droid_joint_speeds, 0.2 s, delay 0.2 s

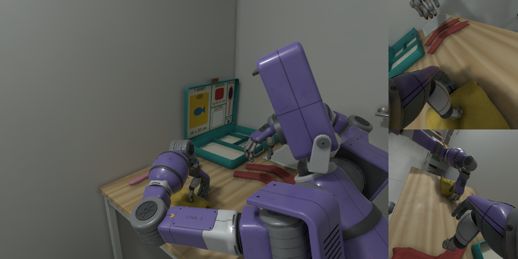R joints 145 80 -83 127 114 -71 -9, 411 -203 143, 0 0 -100, 50 87 0, 61, tips 15 9 125, 21 85 126, 4 85 125, -13 86 122. L joints 113 31 -67 97 91 -86 -28, 516 49 22, 0 24 -97, 0 97 24, 46, tips 15 -16 124, 21 -77 125, 4 -77 125, -12 -78 122. Torso joints 246. Base. Camera -86 592 581, 71 -63 -33, -67 -74 -2

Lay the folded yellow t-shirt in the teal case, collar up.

[0.00, 0.00, 0.00, 0.00, 0.00, 0.00, 0.00, 0.36, 0.000, 0.000, 0.000, 0.000, 0.000, 0.000, 0.000, 0.000, 0.000, 0.000, 0.000, 0.000, -0.10, 0.10, 0.09, 0.03, 0.06, 0.12, -0.10, 0.52, 0.000, 0.000, 0.000, 0.000, 0.000, 0.000, 0.000, 0.000, 0.000, 0.000, 0.000, 0.000, 0.000, 0.000, 0.000, 0.00]
